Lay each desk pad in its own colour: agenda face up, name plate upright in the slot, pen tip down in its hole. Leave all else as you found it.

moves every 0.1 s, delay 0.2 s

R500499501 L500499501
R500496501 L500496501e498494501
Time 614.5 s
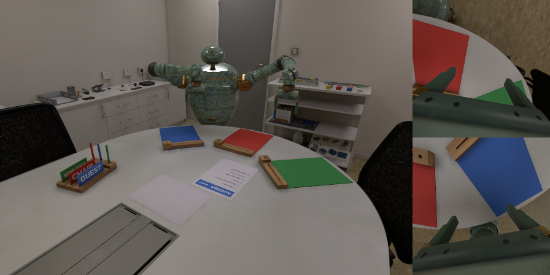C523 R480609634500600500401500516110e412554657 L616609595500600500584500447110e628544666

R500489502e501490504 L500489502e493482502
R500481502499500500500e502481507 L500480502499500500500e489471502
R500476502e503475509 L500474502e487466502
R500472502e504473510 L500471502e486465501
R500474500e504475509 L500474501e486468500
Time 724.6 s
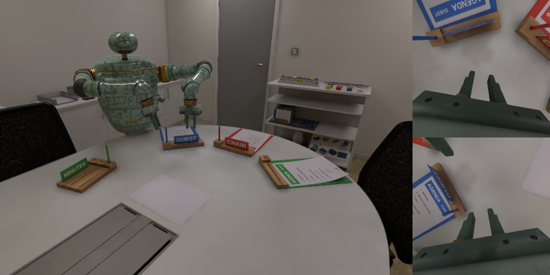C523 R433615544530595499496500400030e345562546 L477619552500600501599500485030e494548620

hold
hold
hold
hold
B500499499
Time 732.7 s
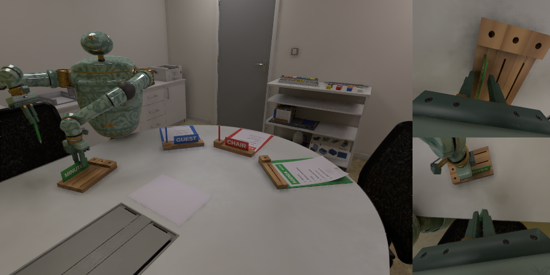C523 R299594510528596490466500406009e230556560 L346648503500600500594500466010e398565546

L500500501
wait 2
L500492501
L500482501
L500472501
L500465501
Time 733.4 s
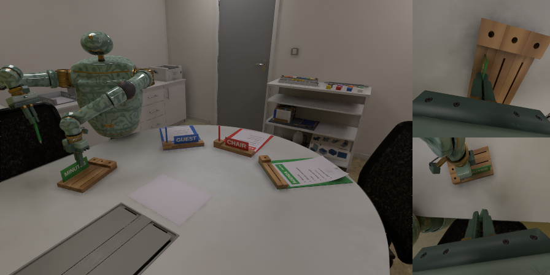C523 R299594510528596490466500406009e230556560 L346644503500600500594500466002e398563546

L500454500e504470502
L501445500500501500500e505466503
L506442499500507500500e509468504
R502500501 L513449497501514500500e512476504
R510499501 L520468494501522499500e516490503
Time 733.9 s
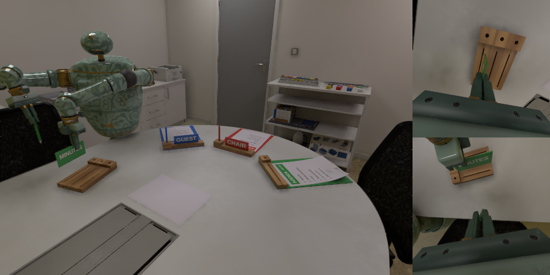C523 R299594510528596490466500406009e230556560 L347618503500600499592500462002e402547547

R520500502500499500500 L525487492500529499500e518502500
R534500503e519494485 L528498491500531500500e521508500
R546500504500498500500e528492480 L528500491500531500500
R556500505500498500500 L528500492500532499500
R563500506500498500500 L528500492499532499500
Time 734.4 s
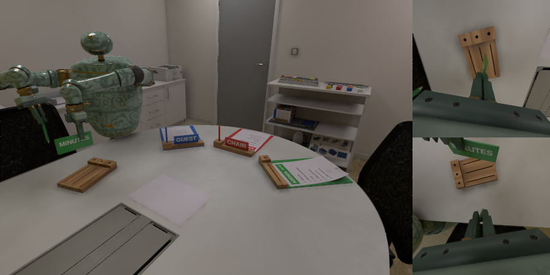C523 R313594510528596490467500406009e239553554 L360610498499600500561501421002e413547547

R566500506500498499500 L528500491499531499500
R566500506499498499500 L527500491500531499500
R565500506499498499500 L527500492500532500500
R564500506500498499500 L527500492500532500500
R559500505500498499500 L527500492500531499500
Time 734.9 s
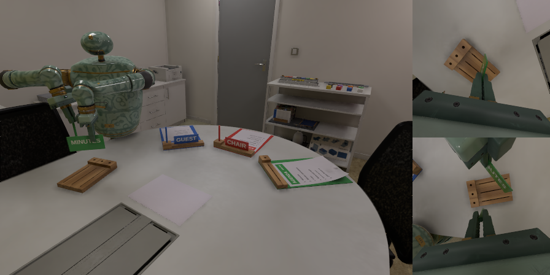C523 R349595512528596492471500404009e267551542 L375610493500600500504500400002e422553548

R551500504 L527499492499531499500
R538500503499499499500 L527499492499532500500
R525499503 L526500492500531500500
R512499501 L523500492500528499500
R503499500 L520500494500524499500e505502502
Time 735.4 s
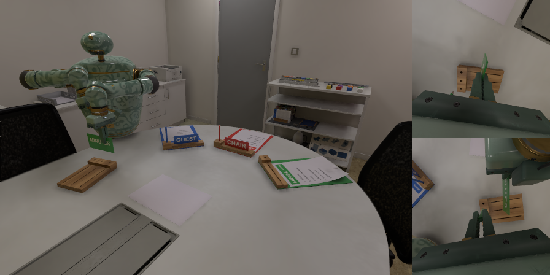C523 R373595514528596492474500404009e290550540 L390610488499600501447500415002e428559549

L515499496499518500500
L510499497499512500500
L505499499500506499500
hold
hold
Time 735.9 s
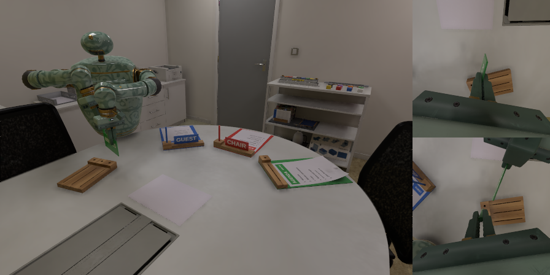C523 R374595514529595492474500404009e291550541 L397610486500600500424500435002e430560550

hold
hold
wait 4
B499501500
B498503499
B496506498
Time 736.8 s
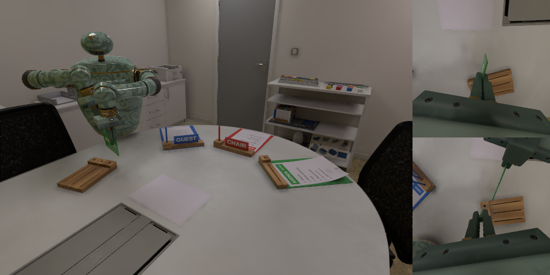C523 R374595514529595492474500404009e291550541 L397610486500600500424501435002e430560550

L500499501 B493510497
B490514496
B488517494
B486520493
B484523493
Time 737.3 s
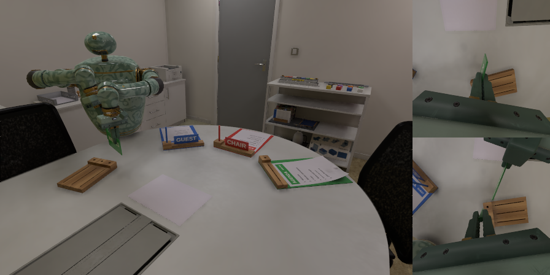C523 R378595518529595492472500404009e295550546 L401610490500600500423501436002e434560553

B481526492
B479529491
B478532490
B476534490
B475536489
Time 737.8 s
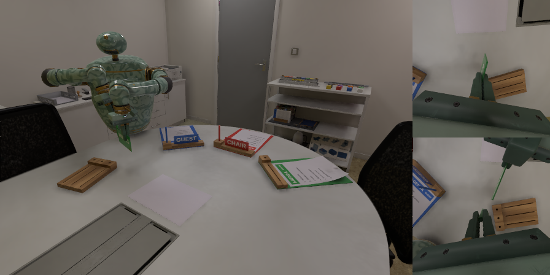C523 R389595528528595491469500405009e307550559 L410610499500600500421501438002e446560562

B474538488
B472541487
B470542487
B470543487
B469544486
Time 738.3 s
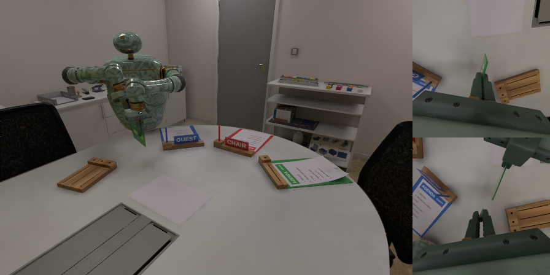C523 R404595542528595489465500406009e324550576 L425610512500600500419501442002e463560573

B469545486
B468546486
B468546486
B468546486
B469545486
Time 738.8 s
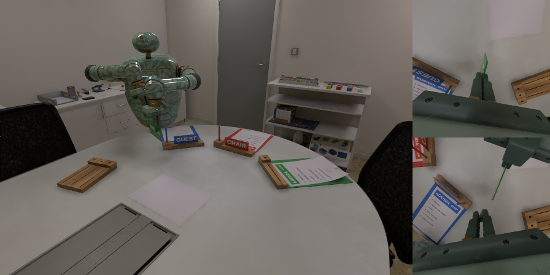C523 R423595557527595488460500408009e345550596 L442610526500600500416501447002e483560585

B469544486
B469544486
B470543487
B471542487
B472540488
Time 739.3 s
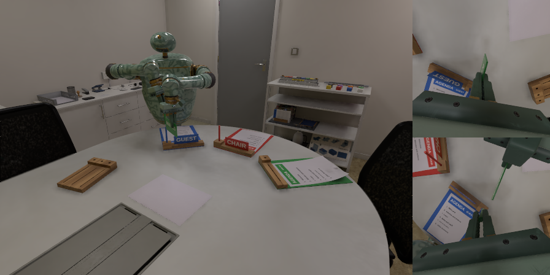C523 R443595571527595486455500411009e366550614 L459610539500600500413501451002e504560595

B474538488
B475536489
B476534490
B478531490
B480529491
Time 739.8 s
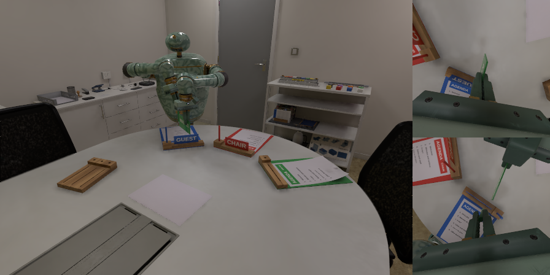C523 R459595582526595485451500413009e385550628 L475610549500600500411501455002e522560603

B482526492
B484522493
B486519494
B488517495
B491514496
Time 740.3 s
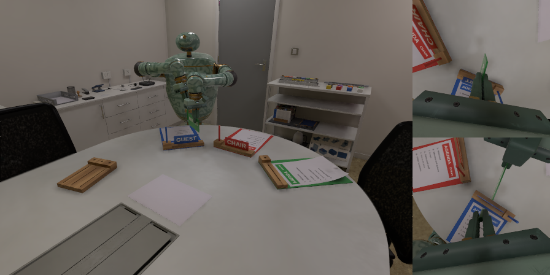C523 R471595589525595484448500414009e398550637 L485610555500600500409500458002e534560608

B493510497
B496506498
B498502499
B500503499
B501507498
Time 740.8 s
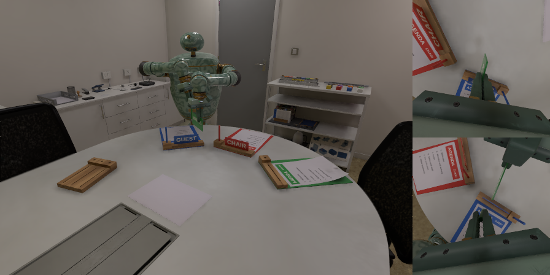C523 R475595591525595484447500415009e402550640 L489610557500600500409500459002e538560610

B502514497
B502520496
B503526494
B504532492
B504537490
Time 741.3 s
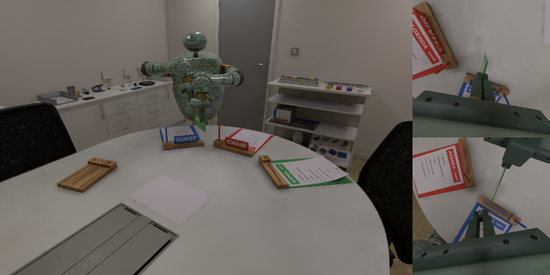C523 R481595588525595484446500416009e409550638 L495610554501600500408501460002e545560606

B505542490
B506547489
B506551488
B506555486
B507559486
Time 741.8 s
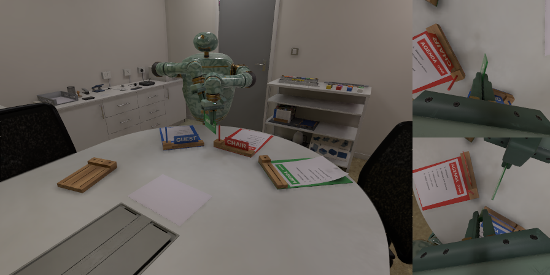C523 R498595579524595483443500418009e429550632 L510610545501600500407501464002e563560595

B508561485
B508563485
B508565484
B508567484
B508567484
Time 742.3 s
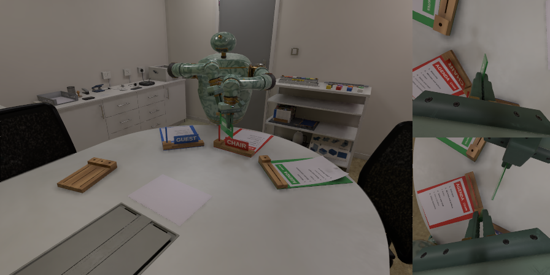C523 R522595566523595481438500421009e455550623 L532610531501600500405501469002e587560578

B508567484
B508566484
B508565484
B508563485
B508561485
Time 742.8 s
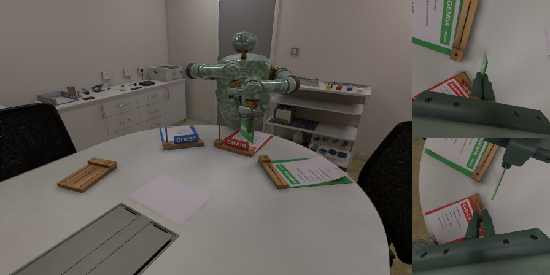C523 R547595550522595480433500425009e484550611 L555610515500600500403501475002e612560558

B507558486
B507555487
B506551488
B505546489
B505541490
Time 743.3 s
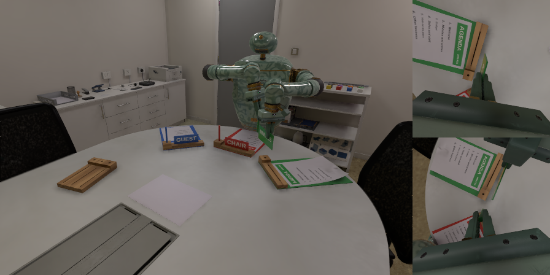C523 R567595535521595479430500429009e507550599 L573610500500600500402500480002e633560540

B505536491
B504531492
B503526494
B502519496
B501513497
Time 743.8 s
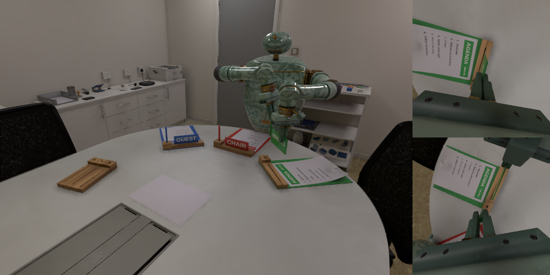C523 R579595526520595478427500431009e521550592 L584610490500600500401500483002e645560528

B500507498
hold
hold
hold
hold
